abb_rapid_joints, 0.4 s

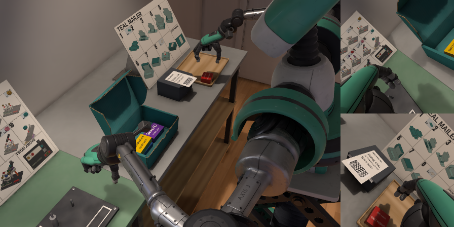R joints 75 97 -78 112 86 -40 3, 470 -421 855, 0 0 -100, 97 23 0, 67, tips 15 6 124, 24 87 126, 7 88 125, -10 41 66, -21 39 60. L joints 50 90 -46 123 72 -50 24, 475 316 885, -1 -1 -100, -97 26 0, 56, tips 15 -12 125, 23 -83 125, 6 -82 125, -9 -40 65, -22 -39 59. Torso joints 203. Base. Camera 12 793 1635, 36 -68 -64, -89 -46 -1
T_ROB_R: MoveAbsJ [74.7,97.0,-78.0,111.5,86.2,-39.7,2.7], vmax, fine, tool0;
T_ROB_R: g_MoveTo 66.9;
T_ROB_R: Set_thumb [15.0,5.8,124.3];
T_ROB_R: Set_index [23.5,87.4,125.5];
T_ROB_R: Set_middle [6.7,88.0,125.2];
T_ROB_R: Set_ring [-10.0,40.6,65.5];
T_ROB_R: Set_little [-21.0,39.4,59.6];
T_ROB_L: MoveAbsJ [49.7,89.9,-46.4,123.1,72.4,-49.7,24.4], vmax, fine, tool0;
T_ROB_L: g_MoveTo 56.1;
T_ROB_L: Set_thumb [14.8,-11.5,124.6];
T_ROB_L: Set_index [23.3,-82.7,124.9];
T_ROB_L: Set_middle [5.9,-82.5,125.1];
T_ROB_L: Set_ring [-9.5,-40.0,65.4];
T_ROB_L: Set_little [-21.5,-39.2,59.2];
Set_torso [203.3];
Set_base [0.0,0.0,0.0];

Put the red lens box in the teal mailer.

T_ROB_R: MoveAbsJ [69.8,94.5,-81.7,109.9,75.1,-32.3,14.4], vmax, fine, tool0;
T_ROB_R: g_MoveTo 68.8;
T_ROB_R: Set_thumb [15.0,4.8,124.3];
T_ROB_R: Set_index [23.5,88.4,125.5];
T_ROB_R: Set_middle [6.7,88.1,125.3];
T_ROB_R: Set_little [-20.7,39.4,59.7];
T_ROB_L: Set_thumb [14.9,-11.6,124.7];
T_ROB_L: Set_index [23.2,-83.2,125.5];
T_ROB_L: Set_ring [-9.5,-40.0,65.5];
T_ROB_L: Set_little [-21.2,-39.2,59.8];
Set_base [0.0,-0.1,0.0];
